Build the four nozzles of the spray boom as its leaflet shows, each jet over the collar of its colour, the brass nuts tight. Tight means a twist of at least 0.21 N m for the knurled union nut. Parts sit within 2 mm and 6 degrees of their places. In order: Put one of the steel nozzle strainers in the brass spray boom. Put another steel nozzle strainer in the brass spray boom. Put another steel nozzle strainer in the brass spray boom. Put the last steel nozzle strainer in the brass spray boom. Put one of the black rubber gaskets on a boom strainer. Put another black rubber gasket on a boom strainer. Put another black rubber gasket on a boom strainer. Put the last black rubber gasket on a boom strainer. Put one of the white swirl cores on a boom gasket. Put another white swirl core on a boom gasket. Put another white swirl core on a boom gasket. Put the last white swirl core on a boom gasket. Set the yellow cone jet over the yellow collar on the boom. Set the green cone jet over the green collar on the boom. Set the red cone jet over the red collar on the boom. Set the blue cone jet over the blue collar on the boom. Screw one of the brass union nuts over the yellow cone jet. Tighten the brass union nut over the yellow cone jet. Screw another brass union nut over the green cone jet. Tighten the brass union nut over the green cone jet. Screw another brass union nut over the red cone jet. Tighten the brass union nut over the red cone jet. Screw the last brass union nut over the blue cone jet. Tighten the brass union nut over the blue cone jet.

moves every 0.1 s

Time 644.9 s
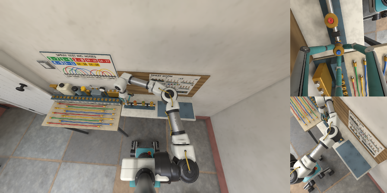C562 R458722355500600500421500439026t500480699i517510699m484511699e542640324

R499499499500572500500t500513496i481490493m517487493
R499498499500568500500t500515496i479489492m518486493
R499498499500549500500t500516495i478489491m519486492
Rt500513496i481491493m516487493
Rt500510497i485492495m513489495
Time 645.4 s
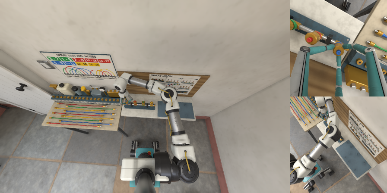C562 R458722355500600500401500516026t500480699i517509699m484510699e541638323

hold
R499498499500501500500t500511497
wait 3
Rt500506499i492496498m507495498
Rt500501500i500500501m501500500
Rt500499500i501500500m499500500
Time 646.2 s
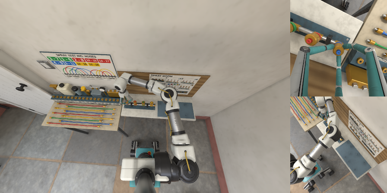C562 R458722355500600500402500518028t500479699i517509700m483511699e541638323

R500499499t500499500i501501500m499500500
Rt500498499i501501499m498501499
Rt500497499i502501499m498501499
Ri502501500m497501500
Ri502502500m497501500
R499500499500496500500t500499500
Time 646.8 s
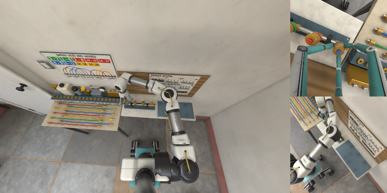C562 R458722355500600500402500518036t500475699i521512699m479512699e541638324

R499500499500490500500t500499501i501501500
R499500499500476500500
R499500499500458500500
R499500499500444500500
R499499499500436500500
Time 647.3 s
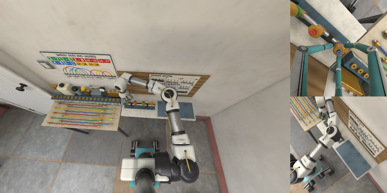C562 R458722355500600500402500478038t500474700i522513699m478513699e542639324

R499499499500433500500
R499499499501433500500
R499500499501433500500
R499499499501433500500
R499499499500432500500
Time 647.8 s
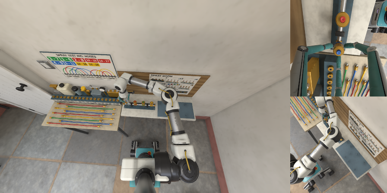C562 R458722355500600500463500407038t500474700i522513699m478513699e542642324

R500499499500432499500
R500499499500432499500
R499499499501432500500
R499499499501432500500
R499499499500433500500
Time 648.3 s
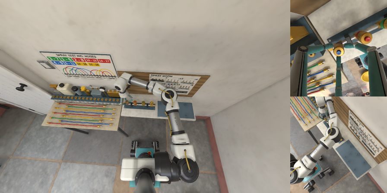C562 R458722355500600500556500417038t500474700i522513699m478513699e542644324

R499499499500433500500
R499499499500433500500
R499499499500432500500
R499499499500432500500
R499499499500432500500
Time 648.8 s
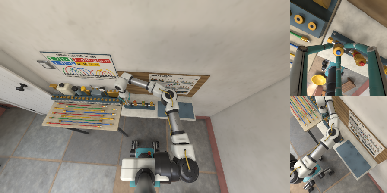C562 R458722355500600500600500500038t500474700i522513699m478513699e542646325

R499499498500432500500
R500499499500432500500
R500499499500433500500
R499499499500433500500
R499499499500433500500
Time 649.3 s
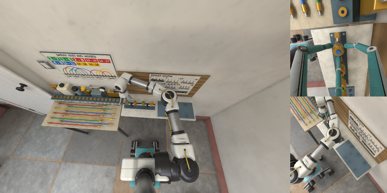C562 R458722355500600500556500583038t500474700i522513699m478513699e542647325

R499500499500432500500
R499500499500432500500
R499499499500444500500
R499499499500465500500
hold
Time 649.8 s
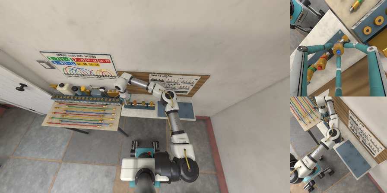C562 R458722355500600500478500598038t500474700i522513699m478513699e542648325

hold
Rt500505500i496498500m503498500
hold
Rt500505500i496498500m503498501
Rt500505500i496498500m503498501
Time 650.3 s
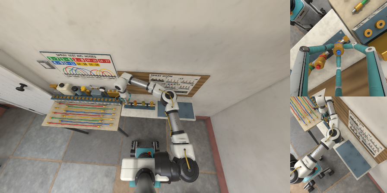C562 R458722355500600499470501595031t500478700i518511699m481511699e542648325

Rt500500499i500499500m504498500
Rm505497500
Rt500509497i490494496m510494496
Rt500517495i481489493m517490493
Rt500518495i479489492m519489492
hold
Ri480488493
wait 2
R499499499500521500500
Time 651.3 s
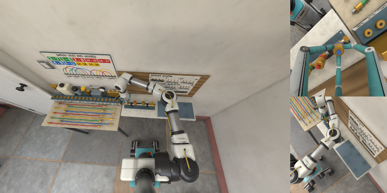C562 R458722355500600499470501596026t500481699i517510699m483510699e542648325

R499499499500542500500e499497500
R499499499500559500500
R499499499501564500500
R499499499500566500500
R499498499500567500500
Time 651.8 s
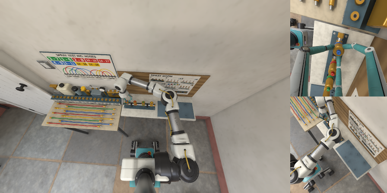C562 R458722355500600500543500590026t500481699i517510699m484510699e542647325

R499498499500567500500
R499498499500567500500
R499498499500566500500
R499499499500566500500
R499499499500566500500t500516496m518487492
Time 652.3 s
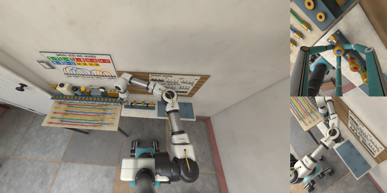C562 R458722354500600500599500517026t500481699i517510699m484510699e543646325

R499498499500567500500
R499498500500567500500
R499499499500567499500
R499499499500566499500e496495499
R499498499500566500500
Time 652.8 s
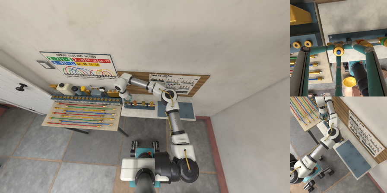C562 R458722354500600500577500436026t500481699i517510699m483510699e542644324

R499498499500567500500
R499498499500567500500
R499498499500567500500
R499498499500564500500
R500498499500553500500t500516495i476489491m518485492
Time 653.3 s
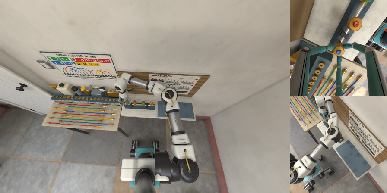C562 R458722355500600500482500402026t500481699i519508700m485511699e542642324

R500498499500540500500t500518494i472488489m520482490
R500498499500531500500t500521493i469488487m522479489
R500498499500526500500t500522492i467488486m522478488
R500498499500525500500i467489487
R500498498500525500500i467490487m521477488
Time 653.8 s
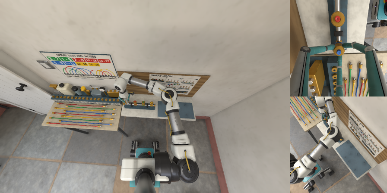C562 R458722355500600500439500421026t500481699i519507699m486512699e542641324

R500498498500525500500
R500498498500525500500t501521493i466492487m519474488
R500498498500525500500
R499498499500525500500t501521493i465494487m519472488
R498498500500525500500t501521493i466497488m519469488
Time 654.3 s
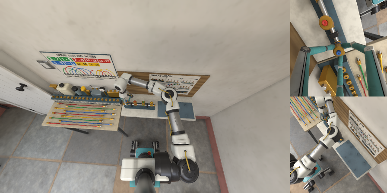C562 R458722354500600500415500447026t500481699i518504699m487515699e542641324

R498498500500523500500t501521493i465499487m518467487
R498498500500517500500t501521493i464502487m516465487
Rt501521493i463504487m515464487
hold
hold
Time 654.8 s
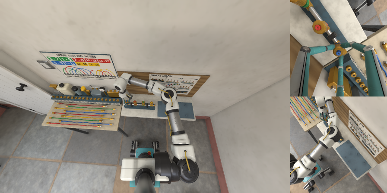C562 R458722354501600500406500465026t500481699i518503699m488516699e541641324

Rt501521493i463504488
Rt501521493
Rt501511497i483498495m511484495
Rt500501500i500499500m501500500
R498498500t500499500i500501500m499500500
Rt500498500i500502500m497500500
Rt500498500i500503500m496500500
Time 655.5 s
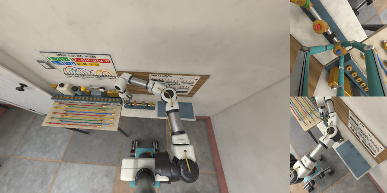C562 R458722355500600500406500466031t500479699i522502699m487518699e541640324

Rt500498500
Rt500493500i505509500m491501501
Rt500493500i505511499m491499500
Ri503508500m493498500
Rm497498500
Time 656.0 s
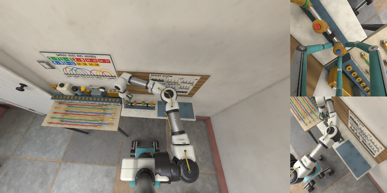C562 R458722355500600500406500466046t500471699i526514699m476517699e541640324

R500497499m498498500
R500492499i499500500
R499484499
R499477499
R502472496
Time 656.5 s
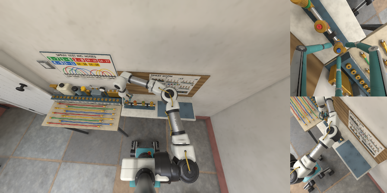C562 R458718355500600500406500466046t500471699i526515699m475515699e541638324

R507468490e511480497
R514464482
R522461474
R526461469
R528464468
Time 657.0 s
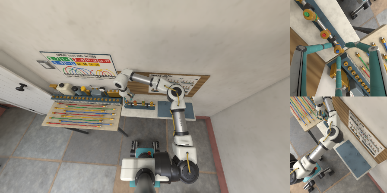C562 R465704348500600500406500466046t500471699i526515699m475515699e550628322

R524473471
R518484477
R512493484
hold
hold
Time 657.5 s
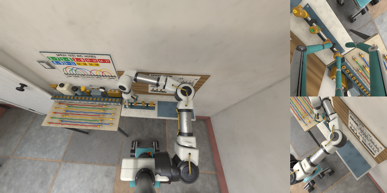C562 R472697339500600500406500466046t500471699i526515699m475515699e559624321

R499499498
hold
hold
hold
hold
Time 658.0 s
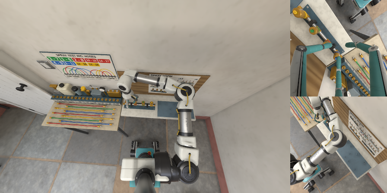C562 R472697339500600500406500466046t500471699i526515699m475515699e559624321

hold
hold
hold
hold
hold
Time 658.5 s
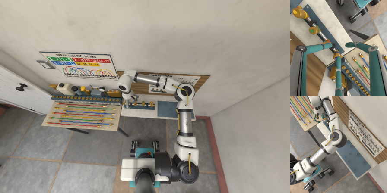C562 R472697339500600500406500466046t500471699i526515699m475515699e559624321

done
